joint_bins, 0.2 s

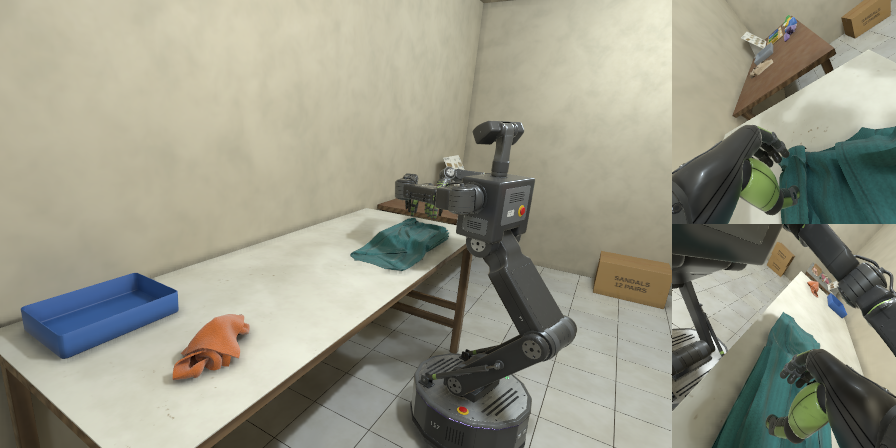R joints 84 53 -80 113 116 -69 -47, 377 -120 954, 0 2 -100, -23 97 2, 54, tips 15 12 124, 21 82 125, 4 82 125, -13 82 122, -28 84 110. L joints 87 -5 -88 53 86 -50 -1, 570 -176 920, 2 -3 -100, -51 86 -4, 41, tips 15 -19 124, 21 -75 125, 4 -75 125, -13 -76 122, -28 -77 110. Torso joints 374. Base. Camera -804 1565 1438, 73 -63 -27, -64 -76 5

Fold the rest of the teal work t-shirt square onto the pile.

128 125 128 131 125 131 134 145 128 128 128 128 128 128 128 128 128 128 128 128 128 128 128 131 142 133 144 131 122 124 119 128 129 128 128 127 128 128 127 128 128 127 128 128 127 128 128 128 128 128
